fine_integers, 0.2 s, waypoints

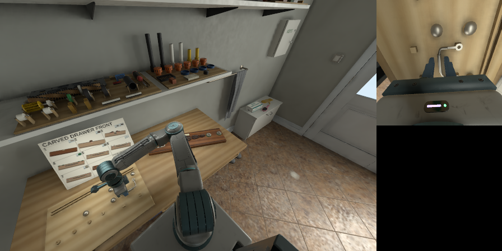R 428 169 32, -1 0 -100, 100 -9 -1, 24. Base. Camera -14 94 772, 55 -50 -67, -67 -74 0
42772,16949,3244,-23124,-21188,139,2352,0,0,0

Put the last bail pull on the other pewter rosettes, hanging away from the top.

42772,16949,2244,-23142,-21202,112,2352,1,-2,-3
